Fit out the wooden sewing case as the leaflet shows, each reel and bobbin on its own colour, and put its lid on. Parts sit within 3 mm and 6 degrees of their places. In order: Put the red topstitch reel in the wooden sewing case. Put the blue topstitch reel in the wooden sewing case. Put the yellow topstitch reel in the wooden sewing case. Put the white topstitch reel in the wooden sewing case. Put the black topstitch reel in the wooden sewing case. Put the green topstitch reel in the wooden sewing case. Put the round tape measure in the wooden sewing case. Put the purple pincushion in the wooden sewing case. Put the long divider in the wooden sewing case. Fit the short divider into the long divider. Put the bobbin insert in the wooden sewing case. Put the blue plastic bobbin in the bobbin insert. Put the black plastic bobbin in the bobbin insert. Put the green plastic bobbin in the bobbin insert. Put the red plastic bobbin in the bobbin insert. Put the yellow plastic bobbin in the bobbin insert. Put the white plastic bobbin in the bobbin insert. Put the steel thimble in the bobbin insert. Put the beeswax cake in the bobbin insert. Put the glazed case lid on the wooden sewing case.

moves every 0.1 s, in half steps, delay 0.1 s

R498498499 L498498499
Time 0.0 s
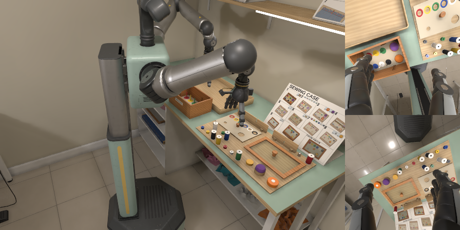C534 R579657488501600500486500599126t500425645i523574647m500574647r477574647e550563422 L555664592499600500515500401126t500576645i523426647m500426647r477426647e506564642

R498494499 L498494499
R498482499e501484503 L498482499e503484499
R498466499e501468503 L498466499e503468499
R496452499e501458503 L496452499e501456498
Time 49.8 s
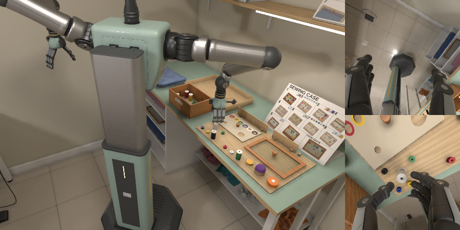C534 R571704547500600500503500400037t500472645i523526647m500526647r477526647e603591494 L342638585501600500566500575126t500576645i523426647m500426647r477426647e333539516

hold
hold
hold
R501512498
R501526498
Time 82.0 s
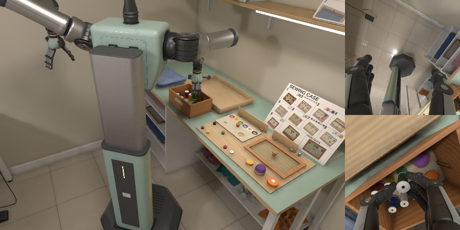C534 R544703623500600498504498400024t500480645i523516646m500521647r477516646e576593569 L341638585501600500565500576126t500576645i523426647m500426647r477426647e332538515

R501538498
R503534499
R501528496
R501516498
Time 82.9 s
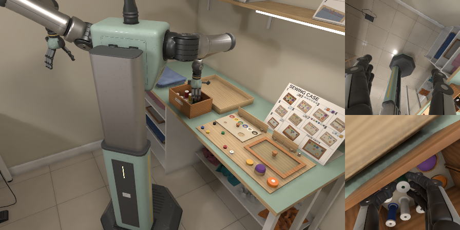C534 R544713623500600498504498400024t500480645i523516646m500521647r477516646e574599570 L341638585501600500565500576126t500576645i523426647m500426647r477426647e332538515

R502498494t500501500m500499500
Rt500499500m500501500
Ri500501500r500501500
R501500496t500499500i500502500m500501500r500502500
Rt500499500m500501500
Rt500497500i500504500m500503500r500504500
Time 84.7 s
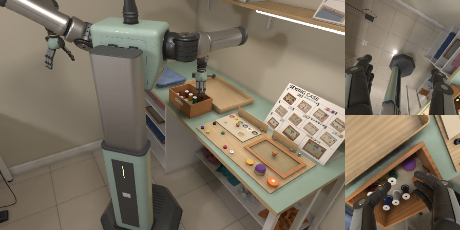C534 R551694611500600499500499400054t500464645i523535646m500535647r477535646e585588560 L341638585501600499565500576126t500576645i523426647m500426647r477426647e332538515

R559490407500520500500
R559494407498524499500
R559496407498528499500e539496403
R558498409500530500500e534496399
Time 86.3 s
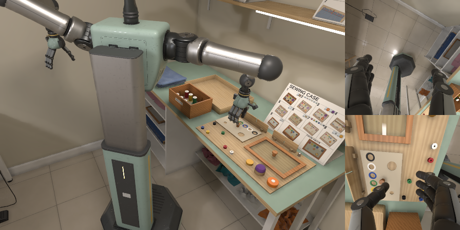C534 R599693528499600500422499438060t500461645i523538646m500538647r477538646e593590465 L341638585501600500565500576126t500576645i523426647m500426647r477426647e332538515

R538498399499532497500e447496426
R536500398499530497500e444498432
R534500398500532500500e444496438
R532498397500532500500e449492449
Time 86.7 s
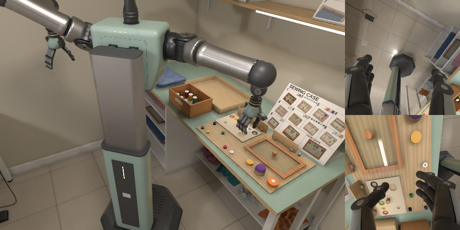C534 R607692508500600500410500456060t500461645i523538646m500538647r477538646e581589447 L341638584501600500565500576126t500576645i523426647m500426647r477426647e332538515

R530498398498532499500e450494456
R531500396499532497500e450496458
R531502396501530498500e455492466
R531500396500530500500e463498473
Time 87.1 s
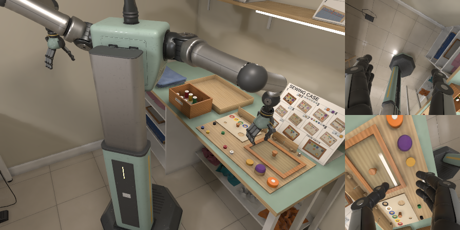C534 R614693482500600500402500482060t500461645i523538646m500538647r477538646e570587437 L341638584501600500566500576126t500576645i523426647m500426647r477426647e332538515

R528504397498526499500
R527514399498522499500
R529522400500518500500
R527534405501512498500e495516496
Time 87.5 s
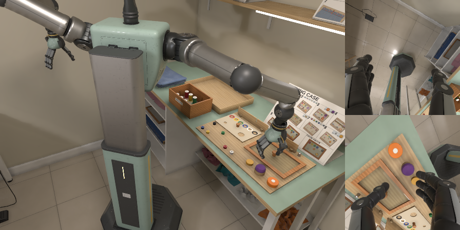C534 R620694462500600500400500499060t500461645i523538646m500538647r477538646e563587432 L341638584501600500565500576126t500576645i523426647m500426647r477426647e332538515

R523548423499508497500e499528502
R517558444e512536509
R509552471
R502540490
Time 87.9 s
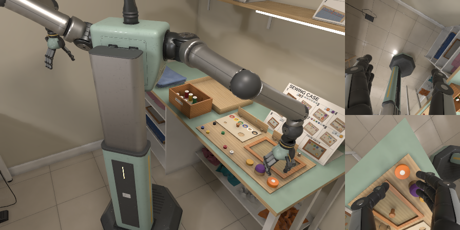C534 R625706444500600500400500506060t500461645i523538646m500538647r477538646e564592433 L341638584501600500566500576126t500576645i523426647m500426647r477426647e332538515

R500520500
R500504500
hold
hold
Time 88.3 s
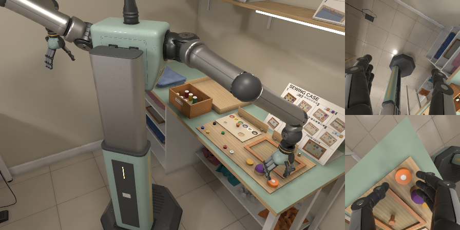C534 R625710443500600500400500506060t500461645i523538646m500538647r477538646e565595434 L341638584501600500565500576126t500576645i523426647m500426647r477426647e332538515

hold
R499500502
R499500504
R498500506
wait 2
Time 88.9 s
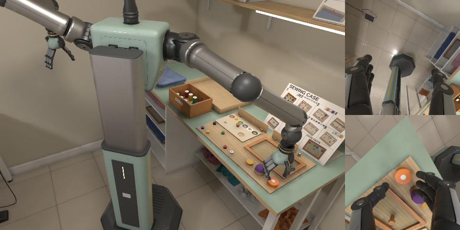C534 R625710444501600500400501506060t500461645i523538646m500538647r477538646e565595434 L341638584501600500566500576126t500576645i523426647m500426647r477426647e332538515

R497514501
R497532503
R499544504
R499546502
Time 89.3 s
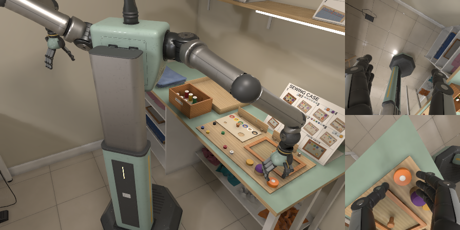C534 R625713444500600500400500506060t500461645i523538646m500538647r477538646e566597435 L341638584501600500566500576126t500576645i523426647m500426647r477426647e332538515

R499538502
R497524501
R497510501
hold
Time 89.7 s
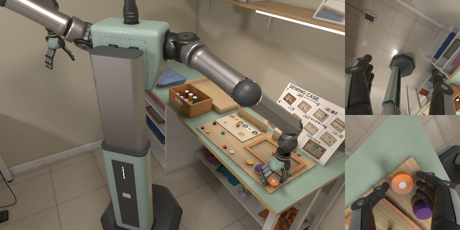C534 R625722444500600500400500506060t500461645i523538646m500538647r477538646e567602437 L341638584501600500566500576126t500576645i523426647m500426647r477426647e332538515

hold
Rt500502500i500498500m500498500r500498500
R500500500t500505500i500495500m500495500r500495500
hold
Rt500505500i500495500m500495500r500495500
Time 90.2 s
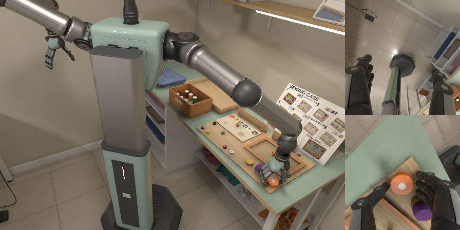C534 R625722444501600500400501506059t500461645i523537646m500537647r477537646e568602437 L341638584501600500565500576126t500576645i523426647m500426647r477426647e332538515

Rt500505500i500495500m500495500r500495500
Rt500501500i500499500m500499500r500499500
Rt500505499i500498500m500497499r500498500
Rt500506499i500498500m500497499r500498500
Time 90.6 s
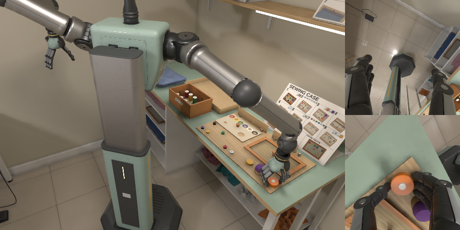C534 R625722444500600500400501506048t500466645i523531646m500532647r477531646e568602437 L341638584501600500565500576126t500576645i523426647m500426647r477426647e332538515

R499494502
R499478502t500505499i500497500m500496500r500497500e492490493
R499456502t500505499m500494499e488476487
R497432507500502500500e486462482
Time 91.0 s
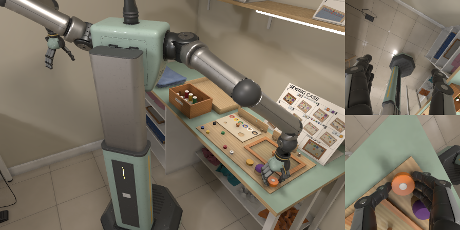C534 R625720444501600500400501506047t500469645i523530647m500533647r477530647e567601437 L341638584501600500565500576126t500576645i523426647m500426647r477426647e332538515

R493416519502504501500m500493499e480450480
R490416537500508500500i500499499r500499499e483454483
R486424555500510500500e480466486
R483438573501514498500i500499500r500499500
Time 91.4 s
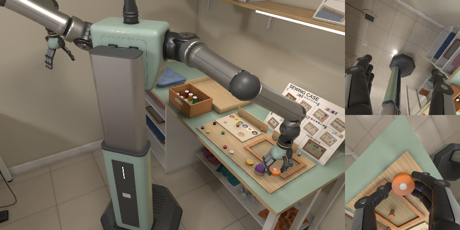C534 R624706447501600500400501508046t500469645i523528646m500533647r477528646e563592433 L341638584501600500566500576126t500576645i523426647m500426647r477426647e332538515

R480450587501520498500
R476466598499526497500e515482506
R474478603499530497500e527486514
R474490608500532496500e529508519
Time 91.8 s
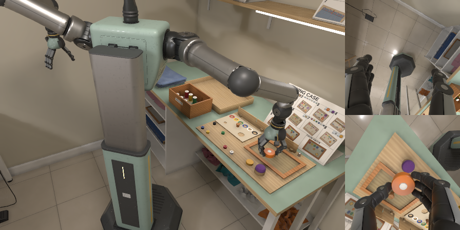C534 R620693463503600500402503521046t500469645i523527646m500532647r477527646e562588432 L341638584501600500565500576126t500576645i523426647m500426647r477426647e332539515

R476494609500534496500e546500532
R475500606499534497500e558492543
R471502605497534497500e562502551
R472498607497534497500e570498565
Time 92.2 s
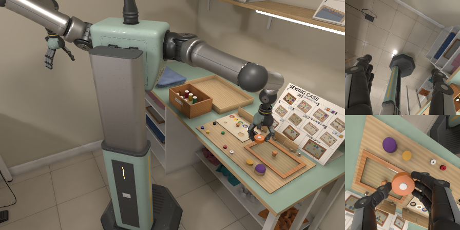C534 R614692490506600497412507547046t500469645i523527646m500532647r477527646e572587439 L341638584501600500566500576126t500576645i523426647m500426647r477426647e332539515

R474498610497536497500e577494580
R473500605497536497500e576490593
R471500605497534497500e572492604
R467500605497534497500e563502609
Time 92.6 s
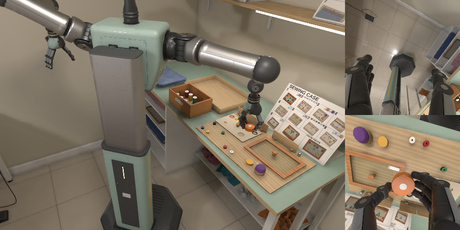C534 R609691510508599493425510565046t500469645i523527646m500532647r477527646e587586456 L341638584501600500565500576126t500576645i523426647m500426647r477426647e332538515

R466498602497534497500e552514612
R463498604496534499500
R461500598494534498500
R456500599495536496500
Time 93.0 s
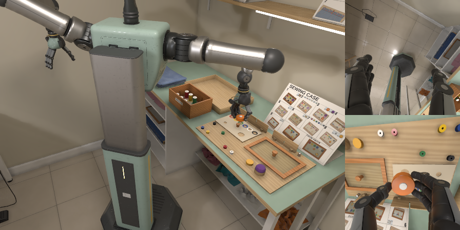C534 R601692536507599488447514583046t500469645i523527646m500532647r477527646e600588480 L341638585501600500566500576126t500576645i523426647m500426647r477426647e332539515

R453498598494536498500
R448498594494534498500e507502624
R442498591496534499500e497496623
R438498586496534499500e488484622
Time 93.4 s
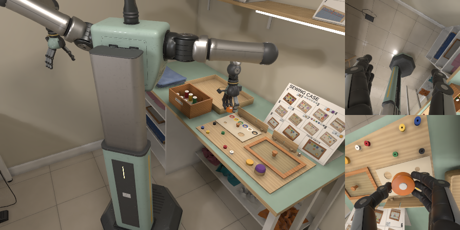C534 R592692555505598482468518593046t500469645i523527646m500532647r477527646e603590508 L341638585501600500566500576126t500576645i523426647m500426647r477426647e332538515

R430498578496534500500e481480619
R424496572496532499500e472480607
R417498563496530499500e469484599
R412500552496526500500e462490588
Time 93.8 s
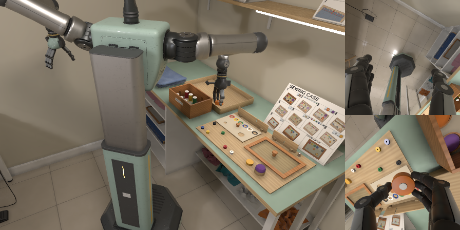C534 R575692576501597477496523597046t500469645i523527646m500532647r477527646e599586534 L341638585501600500565500576126t500576645i523426647m500426647r477426647e332538515

R406498546497520501500e464498578
R402498544499514502500e456494577 Le499500504
R403500541499510502500e453494574
R411500539500506500500e453502568
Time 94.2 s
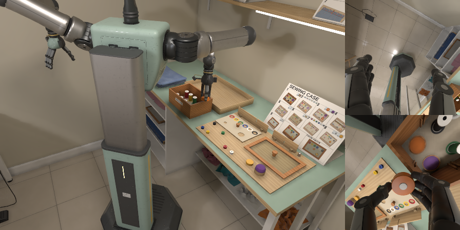C534 R554692587497597475511525596046t500469645i523527646m500532647r477527646e590585552 L341638585501600500565500576126t500576645i523426647m500426647r477426647e332538515

R421500534e457508558
R445506522e467508541
R471512508e483512523
R490508503e492508510
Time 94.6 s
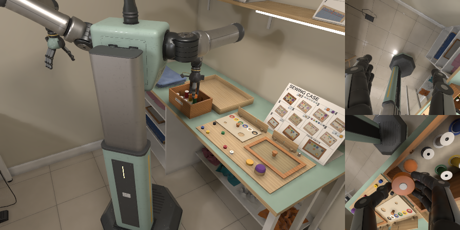C534 R537692595497597475514525596046t500469645i523527646m500532647r477527646e581585565 L340638585501600499565500576126t500576645i523426647m500426647r477426647e332538515

hold
hold
hold
hold
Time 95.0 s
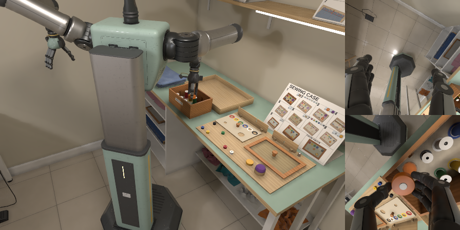C534 R536694596497597475514525596046t500469645i523527646m500532647r477527646e580586566 L341638585501600500566500576126t500576645i523426647m500426647r477426647e332538515

hold
R501498496
R503498493
hold
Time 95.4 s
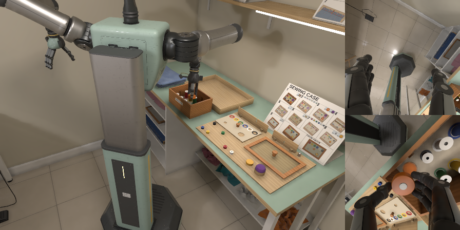C534 R536694595497597475513525596046t500469645i523527646m500532647r477527646e580586566 L341638585501600500565500576126t500576645i523426647m500426647r477426647e332538515

hold
hold
R503518499502502501500
R504540500
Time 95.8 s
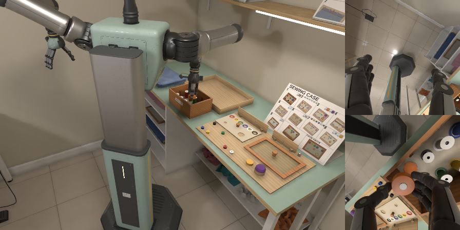C534 R536694595496597475514525596046t500469645i523527646m500532647r477527646e580586565 L341638585501600500565500576126t500576645i523426647m500426647r477426647e332538515

R505562498504500501500
R504572501
R503572499
R501562498502500501500e486534508
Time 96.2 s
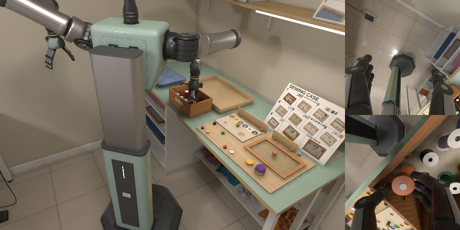C534 R537708596496597477514524596046t500469645i523527646m500532647r477527646e579594566 L341638585501600500565500576126t500576645i523426647m500426647r477426647e332538515

R501546498e490524505
R501530498e492516503
R501520496e495512502
R501514496e494510504
